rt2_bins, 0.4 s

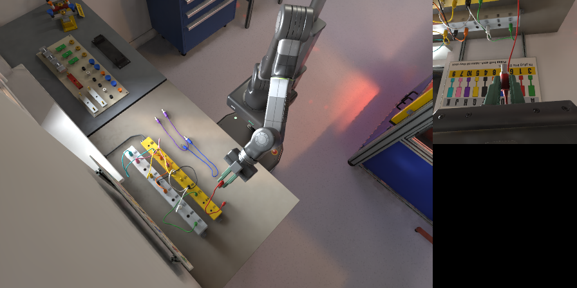R 577 222 365, 73 -9 -68, 6 100 -6, 14. Base. Camera 808 355 1302, -31 -25 -92, -71 71 5

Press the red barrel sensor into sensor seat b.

0 189 119 59 136 142 98 254 128 128 128
